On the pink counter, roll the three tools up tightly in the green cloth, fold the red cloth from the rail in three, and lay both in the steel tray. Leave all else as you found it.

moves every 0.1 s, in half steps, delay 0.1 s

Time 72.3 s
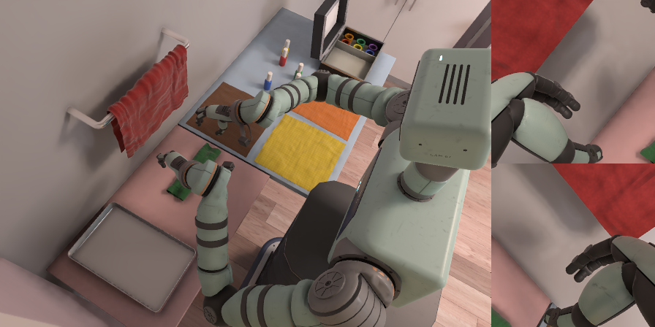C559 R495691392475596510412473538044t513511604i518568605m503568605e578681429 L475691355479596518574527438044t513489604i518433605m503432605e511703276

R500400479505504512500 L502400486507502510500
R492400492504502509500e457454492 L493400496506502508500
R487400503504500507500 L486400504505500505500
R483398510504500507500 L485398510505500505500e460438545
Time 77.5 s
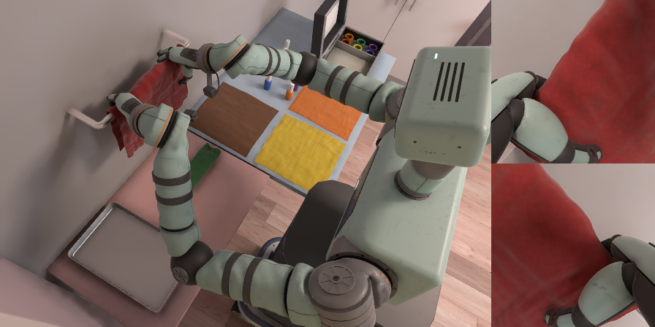C559 R471654402463591517417459538044t513511604i518568606m503568605e560660423 L451654366470592527569540440044t513489604i518433605m503432605e494677293

R523480486 L521482483
R522480487 L521480483i500506500
R520478489i500494500 L520478487
R517476490 L518478488
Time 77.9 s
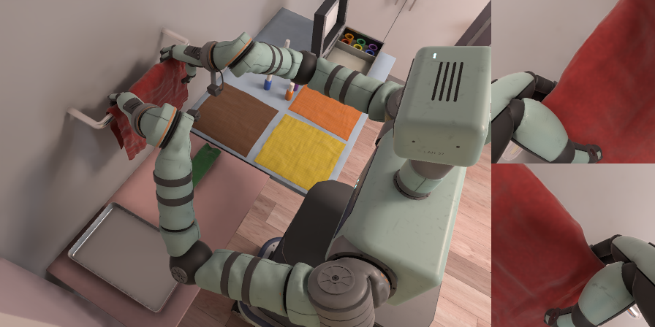C559 R473651401463591517417459538045t513511604i517569605m503568605e560660423 L453651365470591527569541440044t513489604i518432605m503432605e494676293

R515476492 L515476490
R515472492i500492500 L515472490
R513474491 L515474492i500509500
R510478493i500491499 L512478495i500510500
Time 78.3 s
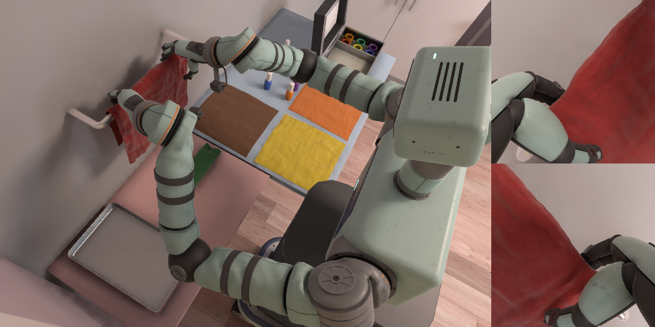C559 R475647400462591517417459538045t513511604i518570606m503568605e559658423 L454647364469591527569541440045t513489604i518430606m503432605e493675293

R510482493 L510482494i500511499
Ri500490499m500499500 Li500511499
Li500511498
hold
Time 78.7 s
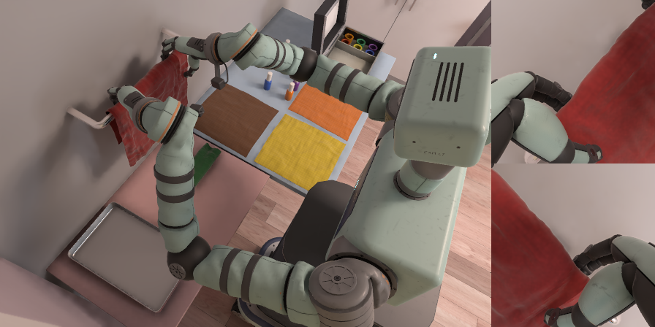C559 R475645400462591517417459538045t513511604i518569606m503569605e559656423 L454645363469591527569541440045t513489604i518431606m503432605e493673294

Ri499490499m500498500 Li500511498
Ri499489498
hold
hold
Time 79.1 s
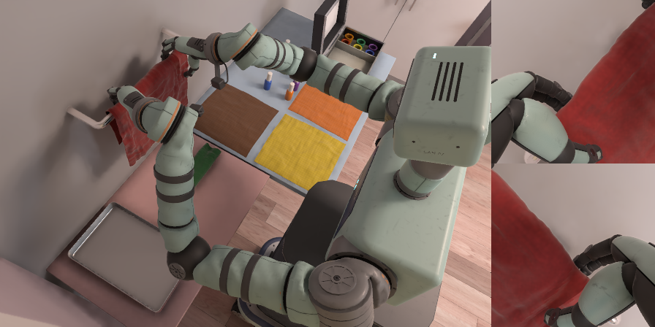C559 R475645400462591517417459538045t513511604i517569606m503568605e559656423 L454645364469591527569541440044t513489604i518432605m503432605e493673294

hold
R510490493t500504500i500496500m500495500 L512488493t500496500i500504500m500504500
Rt500505500i500499500m500494500 Lt500495500i500501500m500505500
R510490493i501500500 Li500501500m500505500
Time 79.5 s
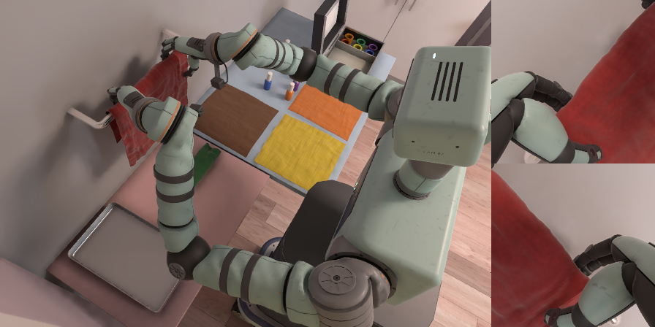C559 R475645400462591517417459538044t513511604i517569605m503568606e558656423 L454645363469591527569541440044t513488604i518431605m503433605e493673294

Rt500504500m500498499 L510490494t500496500i501500500m500506499
R508492494t500504500i500499500 Lt500496500i500499500m500502499
Ri500499500
Rt500503500i500499500m500498499 Lt500497500
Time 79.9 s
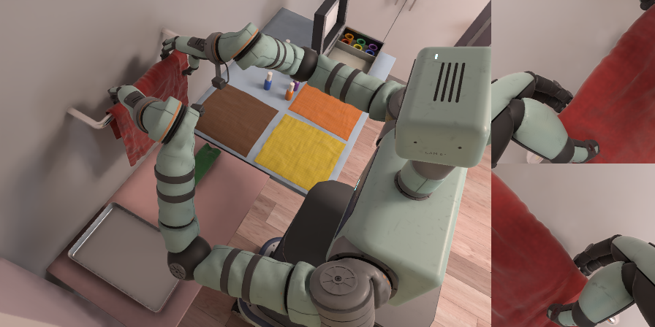C559 R475644400462591517417458538041t513517604i518571605m503569606e558656423 L455644363469591528568542440041t513483604i518428606m503432606e493673294

Rt500503500i500499500m500498499 Lt500497500i500499500m500502499
Rt500503500i500499500m500498499 Lm500502499
Rt500503500i500499500m500499499 Lt499497500m501501499
Rt500503500i500499500
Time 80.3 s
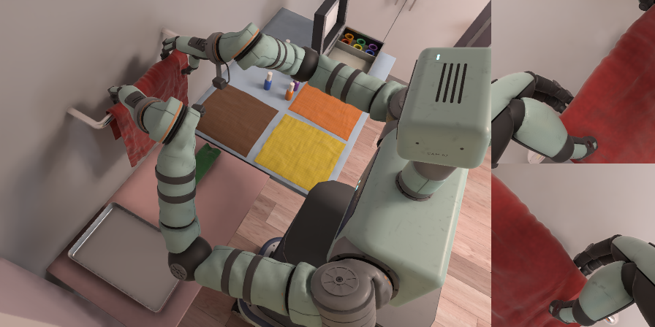C559 R476644399462591517417458538039t513521604i518573605m503571606e558656423 L455644363468591528568542440039t513479604i517426605m503429606e493673294

Ri500499500m500499499 Lt500497500m500501500
Rt500503500i500499500m500499500 Lt500497500i500499500m500501500
Rm501500500
Rt500502500 L502496499t500498500
R502494499t499502500 L502496501t500498500
R500494500i500499500 L502494501m500501500
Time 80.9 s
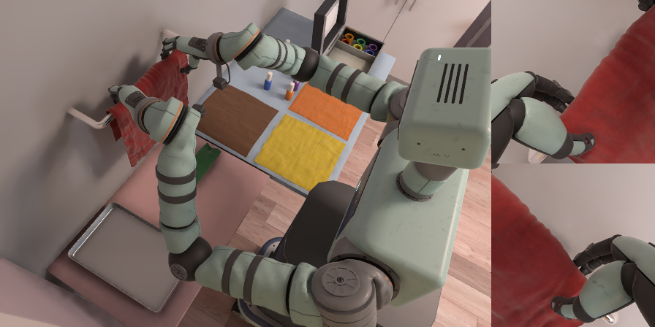C559 R476644399462591517417458538036t513525604i518574605m504573605e558656423 L455644363468591528568542440036t513475604i517425605m503429606e493673294

R500494500t500502500 L500494500t500498500
R499494502 L498494501
R498494501 L497494503
R498494501t500502500 L499494504t500498500
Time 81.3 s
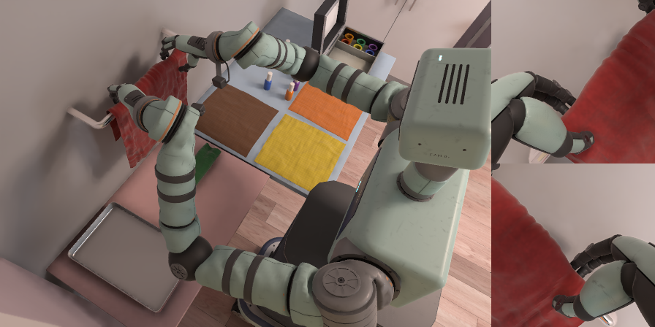C559 R475643399462591517417458537033t513527604i518573605m504572605e558656423 L455643363468591528568542440033t513473604i517425605m503429606e493672294

R498494501t500502500 L499494502
R498494501t500502500 L499494502t500498500
R498494501t500502500 L499494502t500498500
R498494501t500502500 L499494502t500498500
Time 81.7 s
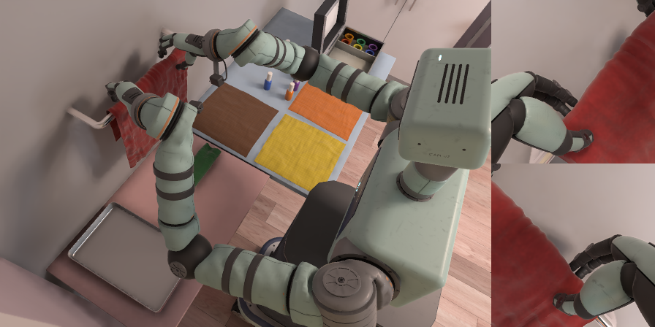C559 R474643400462591517417458538031t513529604i518573605m504572605e558655423 L454643364468591528568542440032t513472604i517425605m503429606e492671295

R498494499t500502500 L499494502t499498500
R500494500t500502500 L499494502t499498500
Rt500502500 Lt500498500
R502496499t500502500 Lt500497500
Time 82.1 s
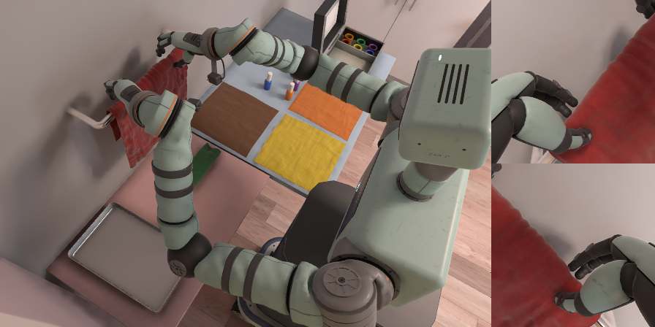C559 R473642400462591517417458538029t513531604i518573605m504572605e557654422 L453642365468591528568542440030t513469604i517425605m503429606e492670295

Rt499502500 L502496499
Rt499503500 Lt500497500
Lt500496500
Rt500504500 Lt500495500
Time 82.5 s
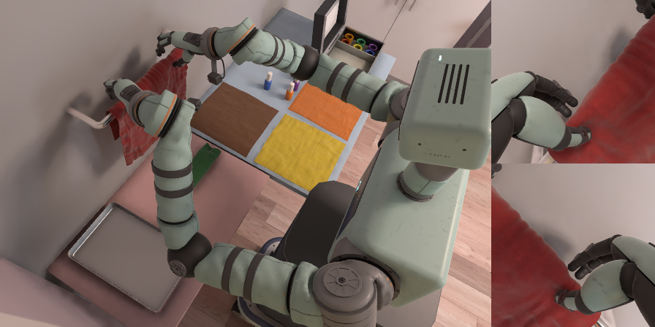C559 R473642400462591517417458538028t513532605i518573605m504572605e557654422 L453642365468591528568542440028t513468605i517425605m503429606e492670295

Rt500505500 Lt500494500
Rt500506500 Lt500492499
Rt500507499 Lt500493498i500501500m500502500
Rt501506498i500497500m499499500 Lt501487496i500507500m500505499
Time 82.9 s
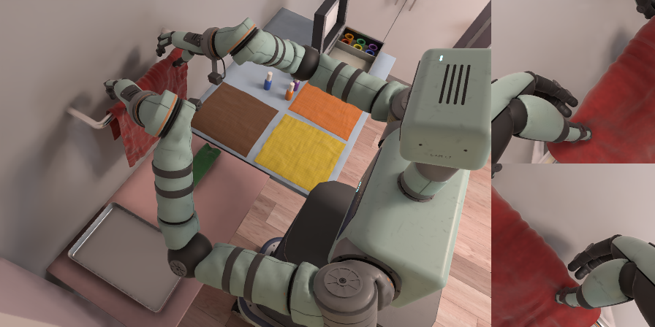C559 R473642400462591517417458537026t512533606i518573605m504572605e557654422 L453642365468591528568542440027t513467606i517425605m503429606e492670295

R499496502t501513496i500491500m500495500 L500496500t501481494i500511500m500507499
Rt502519493i500488499m500493499 Lt502477491i500512499m500508498
Rt502523492i500488499m500492499 Lt502476491i500510499m500507499
R499496502t502523491i500491499m500493499 Li500507499m500506499
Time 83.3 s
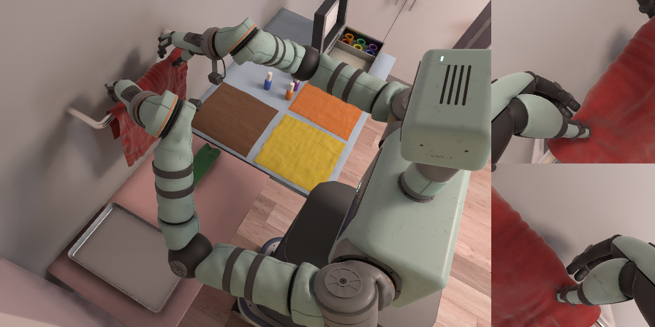C559 R474642400462591517417458537019t513535606i518565605m504568605e557654422 L454642365468591528568542440016t513465606i517435605m503436605e492670295

Ri500493499m500495499 L497494503m500504500
R497498503m500496500 Li500506499
hold
Rt501514495i500497499m500501500 Lm500503499
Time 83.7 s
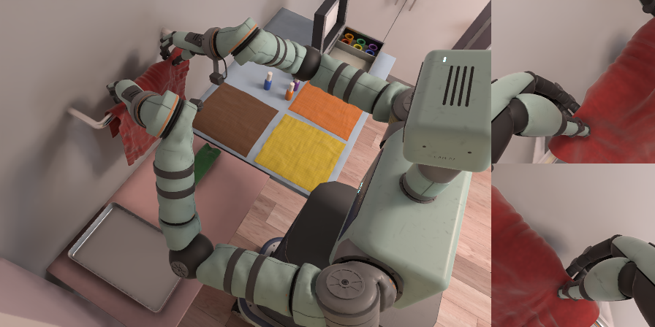C559 R474641400462591517417458537010t513539605i518562605m504561604e557654422 L454641364468591528568542440012t513463605i517438605m503440604e492670295

Rt501510497i500499500m500502500
hold
hold
hold
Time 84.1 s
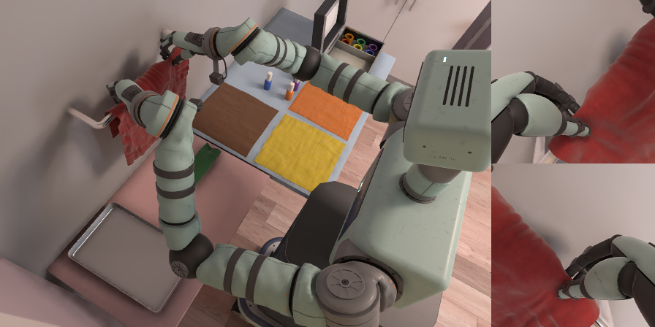C559 R474641400462591517417458537011t513538605i518562605m504562604e557654422 L454641364468591528568542440011t513464606i517439605m503441604e492670295

hold
hold
hold
hold
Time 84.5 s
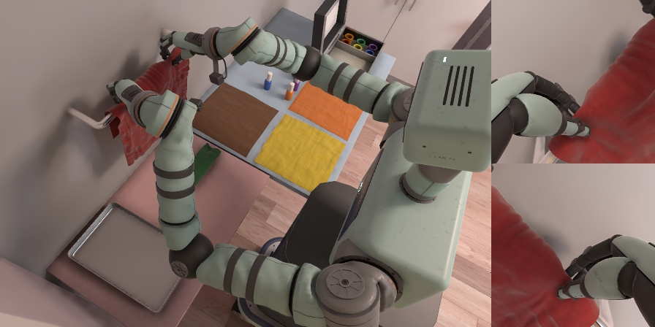C559 R474641400462591517417458537012t513538605i518562605m504563604e557654422 L454641364468591528568542440011t513464606i517439605m503441604e492670295

hold
hold
hold
R496498505 L497496503
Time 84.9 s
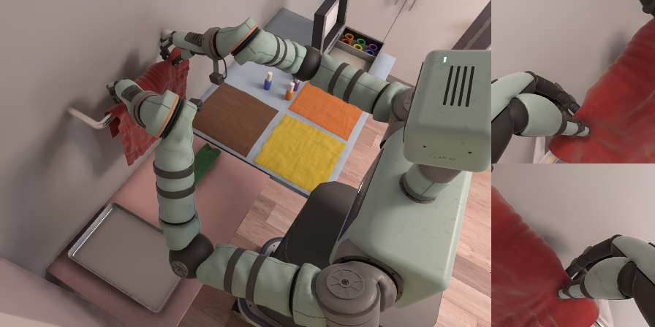C559 R474641400462591517417458537012t513538605i518562605m504563604e557654422 L454641364468591528568542440011t513464606i517439605m503441604e492670295

R496496505 L497494503t503471486i500509498m500505499
R497494503 L498492501t503468485i500511498m500506499
R499492504 L498490501t503470486i500509498
R499490504 L495494503t501481491i500503500m500502500
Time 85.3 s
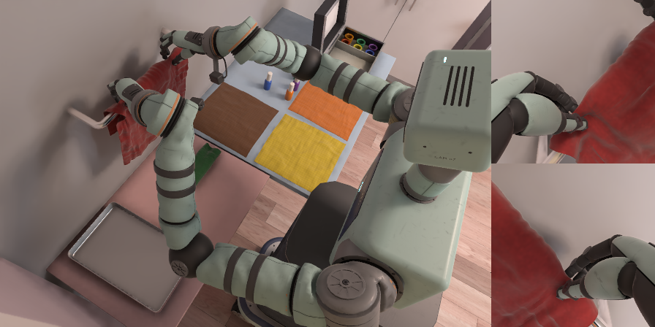C559 R474641400462591517417458537011t513538605i518561605m504563604e557654422 L454640364468591528568542440000t515453602i518441604m503444603e492670296

R499490502t500510497 L498494501i500507499
R502486501 L502488499t501486492i500508498
R504482499t500508497i500499500 L507482496t501486492i499510498m501503499
R512472493t500504498m500499500e498482501 L514474494t501485492
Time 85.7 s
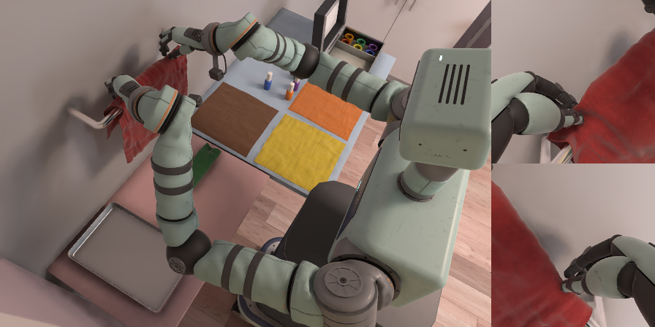C559 R474639400462591517417458538002t513547602i518561605m504563604e557653422 L454639365468591528568542440000t515450601i518439605m503443604e492668296

R520466489501500502500t499493502i500500501m500499501e499480504 L521466491501500502500t501484491i499511498
R530468483503500505500i500497501m500496501 L529466485505500505500t502483490i500512497m500504499
R537472479504500507500 L537472479507500506500
R545488473504500509500t500493501i500494500m500495500 L547488474506500508500
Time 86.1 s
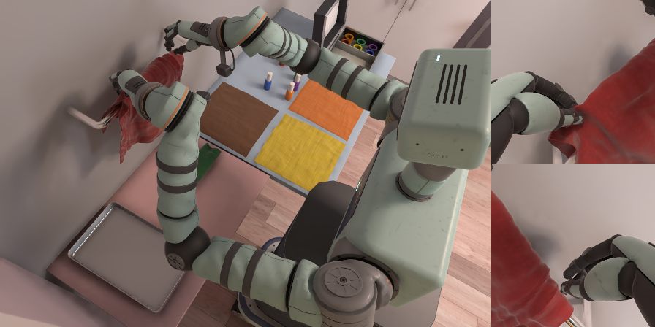C559 R478633398459590518418455537004t513543604i518559606m504560605e557649423 L458633362466589530567545441000t515450601i518439605m504443604e491666298

R552506471504500509500i500493500m500495500 L554506469506500508500
R554520471504498507500i500494500m500495500 L556520470507500506500
R534518482503500505500i500493500m500495500 L536516483
Ri500493500m500495500 Lt501483490
